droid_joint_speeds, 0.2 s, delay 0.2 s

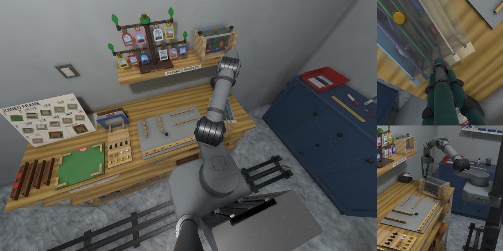R joints 8 31 61 56 -21 74 129, 598 -332 160, 0 0 -100, 15 99 0, 24. Torso joints 864. Camera 6 144 864, 51 -18 -84, -34 -94 0

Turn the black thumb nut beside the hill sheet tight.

[0.02, -0.04, 0.03, -0.05, -0.02, 0.02, 0.01, 0.70, 0.000]
